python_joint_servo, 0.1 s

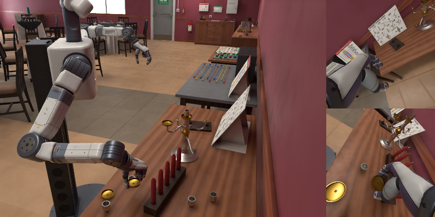R joints -35 31 45 110 79 -81 -63, 277 -475 89, 0 0 -100, 77 64 0, 48, tips 15 13 124, 24 76 126, 6 76 125, -10 43 55, -22 42 51. L joints 39 104 -32 120 106 -54 -4, 429 400 373, 0 0 -100, -91 42 0, 55, tips 15 -12 125, 24 -82 125, 6 -82 126, -10 -40 66, -21 -39 59. Torso joints 720. Base. Camera 223 -1291 769, 19 90 -40, 98 -20 2
right.servo_j([-0.609, 0.547, 0.791, 1.921, 1.371, -1.417, -1.107])
right.gripper.move(0.048)
right.move_thumb(0.015, 0.013, 0.124)
right.move_index(0.024, 0.076, 0.126)
right.move_middle(0.006, 0.076, 0.125)
right.move_ring(-0.010, 0.043, 0.055)
right.move_little(-0.022, 0.042, 0.051)
left.servo_j([0.682, 1.821, -0.565, 2.092, 1.848, -0.943, -0.076])
left.gripper.move(0.055)
left.move_thumb(0.015, -0.012, 0.125)
left.move_index(0.024, -0.082, 0.125)
left.move_middle(0.006, -0.082, 0.126)
left.move_ring(-0.010, -0.040, 0.066)
left.move_little(-0.021, -0.039, 0.059)
torso.move(0.720)
base.move(0.000, 0.000, 0.000)

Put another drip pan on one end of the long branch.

right.servo_j([-0.574, 0.600, 0.784, 2.033, 1.370, -1.456, -0.939])
right.gripper.move(0.033)
right.move_thumb(0.016, 0.029, 0.122)
right.move_index(0.023, 0.067, 0.124)
right.move_middle(0.006, 0.068, 0.123)
right.move_ring(-0.011, 0.044, 0.055)
right.move_little(-0.021, 0.041, 0.051)
left.servo_j([0.681, 1.819, -0.564, 2.092, 1.848, -0.944, -0.075])
left.move_little(-0.022, -0.039, 0.059)
